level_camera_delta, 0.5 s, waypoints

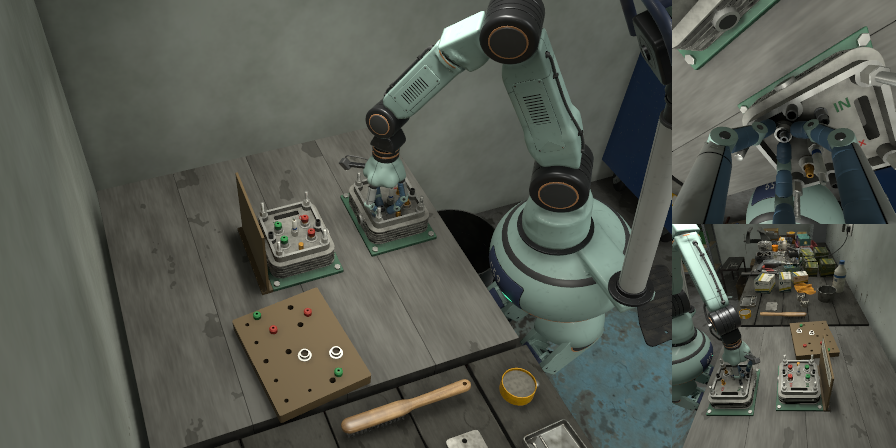R 114 1208 1195, 0 100 -9, 65 7 76, 20, tips 0 -19 147, 14 9 145, -15 9 146. Base. Camera 1287, 0 73 69, 100 -1 0

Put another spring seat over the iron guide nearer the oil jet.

R500500502510505499515t500500500i513504504m491503503 B500500500
